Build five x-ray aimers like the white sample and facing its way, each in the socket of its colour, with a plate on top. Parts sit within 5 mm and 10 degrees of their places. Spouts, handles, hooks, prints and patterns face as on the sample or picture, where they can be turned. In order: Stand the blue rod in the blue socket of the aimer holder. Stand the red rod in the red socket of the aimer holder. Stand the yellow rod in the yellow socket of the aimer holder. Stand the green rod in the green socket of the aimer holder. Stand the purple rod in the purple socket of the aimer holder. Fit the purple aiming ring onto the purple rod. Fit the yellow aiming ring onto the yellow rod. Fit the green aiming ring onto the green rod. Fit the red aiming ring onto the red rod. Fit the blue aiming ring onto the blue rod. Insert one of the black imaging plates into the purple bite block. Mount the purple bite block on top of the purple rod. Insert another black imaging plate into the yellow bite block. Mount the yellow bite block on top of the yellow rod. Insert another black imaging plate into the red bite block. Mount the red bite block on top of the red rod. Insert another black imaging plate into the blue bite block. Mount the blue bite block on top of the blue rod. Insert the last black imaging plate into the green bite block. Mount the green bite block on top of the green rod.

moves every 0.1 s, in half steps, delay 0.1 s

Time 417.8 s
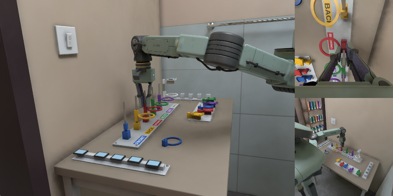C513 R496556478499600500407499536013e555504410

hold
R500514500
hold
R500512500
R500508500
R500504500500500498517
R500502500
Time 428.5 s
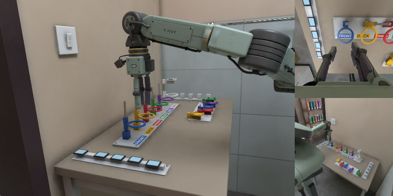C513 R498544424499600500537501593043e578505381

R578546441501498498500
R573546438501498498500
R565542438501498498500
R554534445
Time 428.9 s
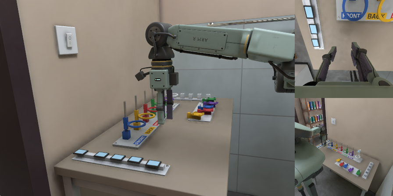C513 R514553412499600500535501594043e595509369

R542528456
R528520472
R516514483
R506510492500498500500
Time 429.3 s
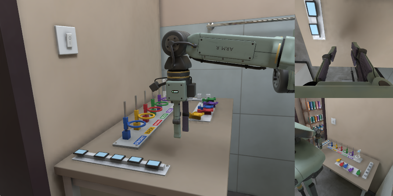C513 R523559403500600500535500594043e604512365

R503508497
hold
hold
hold
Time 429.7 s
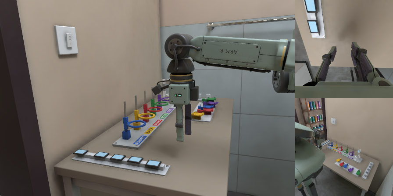C513 R523560403500600500534500594043e604513364

B501502500
B504509500
B509518500
B513527500
B516533500
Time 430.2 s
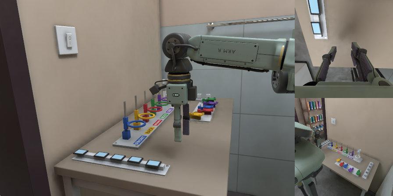C513 R519560399500600500534500594043e598512360

B518535500
B517533500
B515529500
B512523500
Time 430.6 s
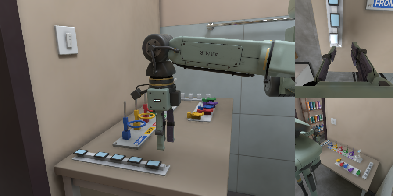C513 R506560389500600500534500594043e585512350

B507514500
hold
hold
R500514500 B500500500
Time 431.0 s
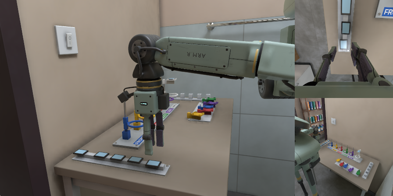C513 R501560385500600500534500594043e582512347

R497532497
R497540495
R500538498
R500528500
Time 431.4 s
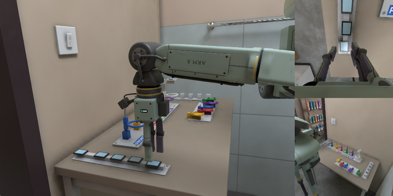C513 R501566385500600500534500594043e582516346

R500520500
R500512500
R500506500
hold
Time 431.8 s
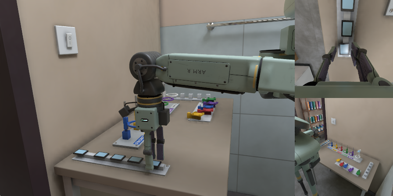C513 R501570385500600500534500594043e582518346

R500502500
R500500500500500500482
R500500500
hold
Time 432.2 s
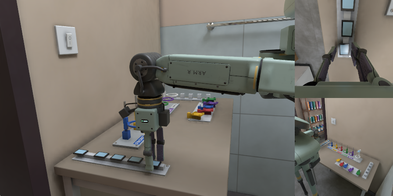C513 R501571385500600500534500594042e582518346

hold
hold
hold
hold
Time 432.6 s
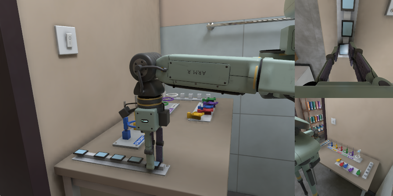C513 R501571385500600500534500594028e582518346

hold
R500486500
R503472503
R515468525500502500500
R530472552
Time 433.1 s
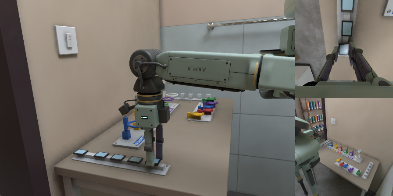C513 R501568385500600500534500594028e582516346

R542482574500504500500
R552490590500504500500
R555496593500506498500
R556498597501506498500
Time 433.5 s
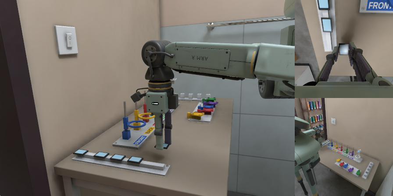C513 R511563402499600499537501593028e582511347

R553500596502506500500
R553500594502506500500
R555498593501506498500
R555498595501506498500
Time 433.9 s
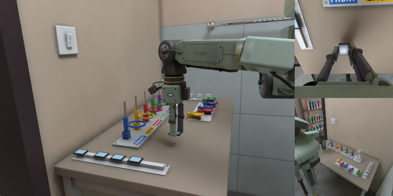C513 R523563423499600499541501591028e575507351

R555500595502508500500
R553500596502508500500
R553498594502506500500
R553498596502506500500e430480555
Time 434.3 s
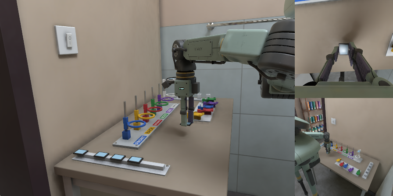C513 R533563441500600499546501589028e566503357

R556498597502506500500e412506566
R554498598502506500500e410504577
R553498594501506498500e415504588
R555498595501506498500e416506600
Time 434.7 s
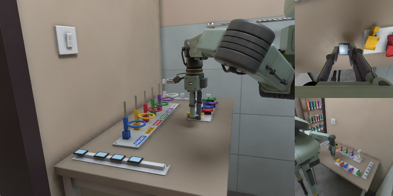C513 R547562464499600499550501587028e544500377

R553500594502506500500e428498607
R553500596502508500500e431506619
R555498595502508500500e443504624
R555498595500506500500e449510633
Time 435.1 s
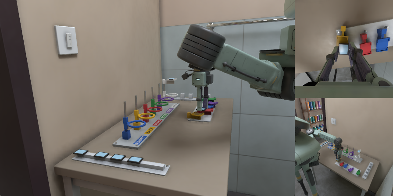C513 R559562484500600499555500584028e530501402

R555498595500506500500e461514636
R553500596502506500500e479502629
R552498592502506500500e497486618
R552498590502506500500e499506618
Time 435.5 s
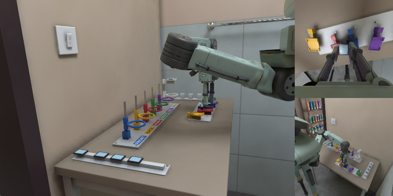C513 R570562505500600499558501581028e525500431

R545500577e498528604
R534504559502502500500e503522578
R522504538
R512504524
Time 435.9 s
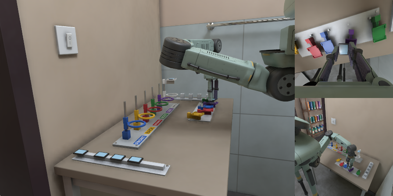C513 R580562520500600499560501580028e525504449

R504506509
R502508501
hold
hold
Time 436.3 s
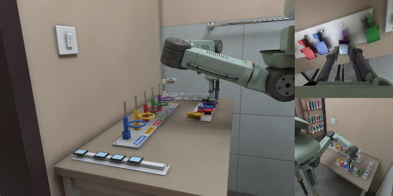C513 R581564522500600500560500580028e526504450

hold
R499506502
R499512504500502500500
R499510504
R500506502
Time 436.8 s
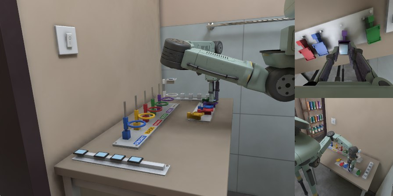C513 R581565522500600500561500579028e525505451

hold
hold
hold
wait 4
R500500500500500500510
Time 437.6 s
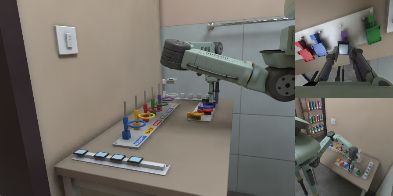C513 R581566522500600500561500579028e525505451

R500500500500500500506
hold
hold
R500498500
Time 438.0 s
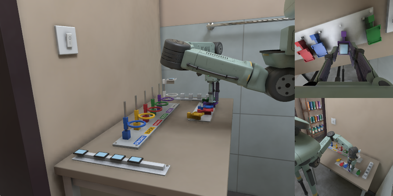C513 R581566522500600500561500579034e525505451

R500494500
R500492500
hold
hold
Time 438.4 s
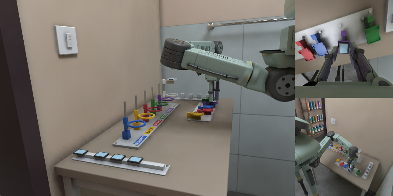C513 R581565522500600500561500579034e526505451

hold
R500500500500500500479
hold
hold
hold
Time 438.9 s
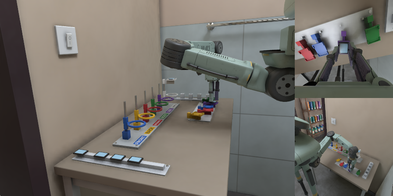C513 R581565522500600500561500579023e526505451

hold
hold
R500504500
R500512500
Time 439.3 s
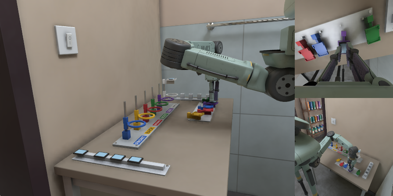C513 R581565522500600500561500579013e526505451

R500516500
R500516500
R500514500
hold
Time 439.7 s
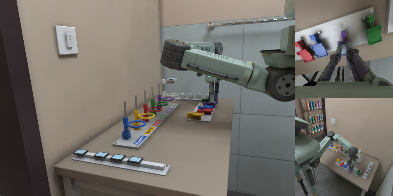C513 R581566522500600500561500579013e525505451

hold
R500502500
R498490500500500500514
R489478507
R477474516500498500500
R464484528
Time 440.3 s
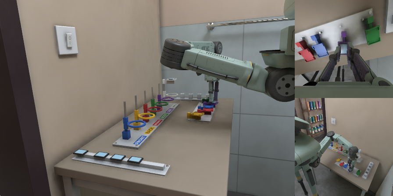C513 R579563524500600500561500579024e526504451

R458496531500498500500
R465500525
R477500516
R491502506
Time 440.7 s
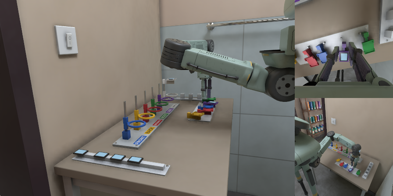C513 R572562529500600500560500580027e526505451

R500506500
hold
hold
hold
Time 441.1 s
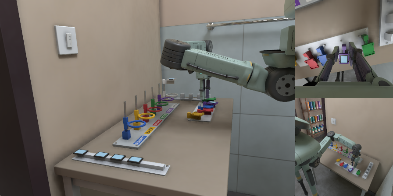C513 R571563530500600500560500580027e526505451

R500516502
R500530502
R500534500e495520505
R500526500500502500473e494518501
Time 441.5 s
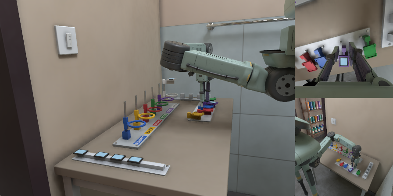C513 R571568530500600500560500580027e525508452

R500516500e496512501
R500506500
hold
hold
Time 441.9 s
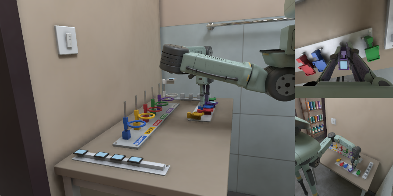C513 R571570530500600500561500580014e524509452

R500488500
R498472499
R484454494500498500500
R468442490500496500500
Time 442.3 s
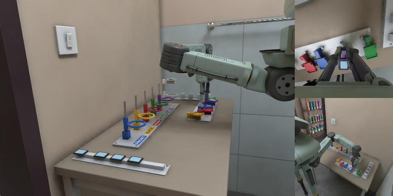C513 R570564529500600500560500580013e525507451

R444442481500492500500
R426446476500490500500
R415450474500488500500
R411450475498486500500
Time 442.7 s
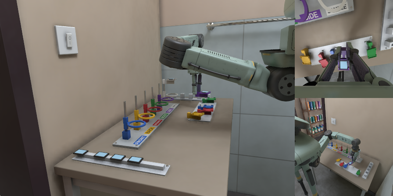C513 R555552525500600501554499584013e524503440

R413452481498486500500
R414454485498488500500
R410452488500488500500e503490481
R411450492500488502500e503492489
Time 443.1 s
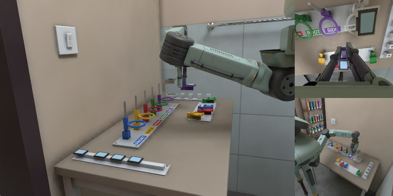C513 R536542521501600500546500589013e525500433

R414454495500488502500
R419458498499488502500
R432466501499490502500
R447472501500494502500
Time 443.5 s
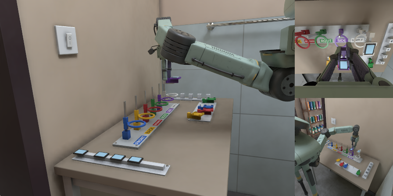C513 R519532520501600500538500592013e526497434

R463484501
R477494500500498500500
R492502500
R500504500
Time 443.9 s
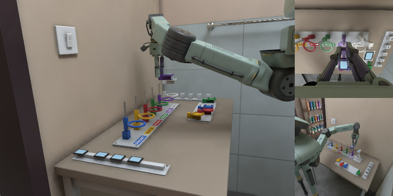C513 R513530520501600500537500593013e526497435

hold
hold
hold
R495508503
R491514504
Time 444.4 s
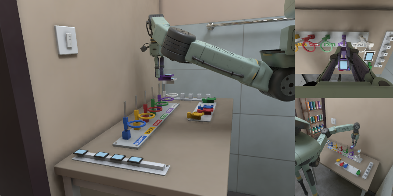C513 R513531520501600500537500593013e526497435

R491516504
R495514503
R499516502
R500516500
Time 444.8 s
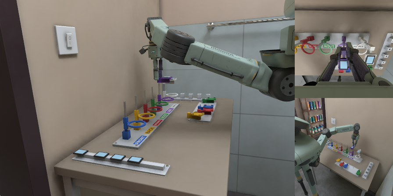C513 R511534521501600500537500593013e525499436

R498518500
R496520501
R496526501
R498530500
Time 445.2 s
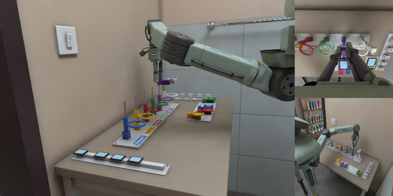C513 R511537521501600500537500593013e525500435

R500530500
R500526500
hold
hold
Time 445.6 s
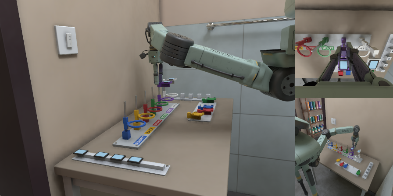C513 R511539521500600500537500593013e524501435

R496514499
R498504499498500500515
R498502500
hold
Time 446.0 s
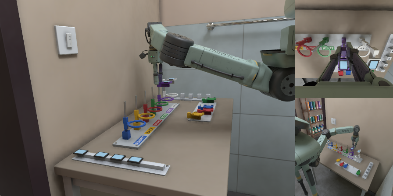C513 R511539521500600500537500593016e525501435

hold
hold
hold
R500496500
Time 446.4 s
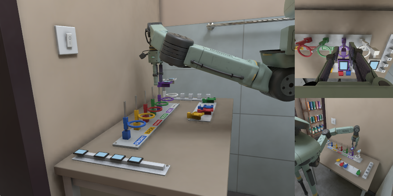C513 R511539521500600500537500593028e525501435

R500484500
R499470496500500500515
R496464476
R491466451
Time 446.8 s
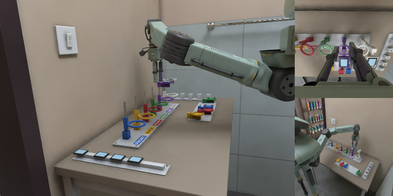C513 R511534519500600500537500593035e525498434

R485476419
R482492399
R480498390e506516401
R481500387
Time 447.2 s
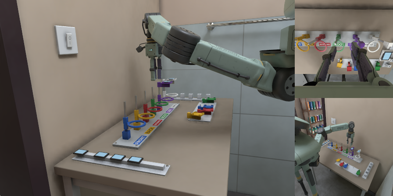C513 R507531499500600500537500593043e527499416

R481502387
R479502388500502498500e535490404
R479506388e542490407
R482510389
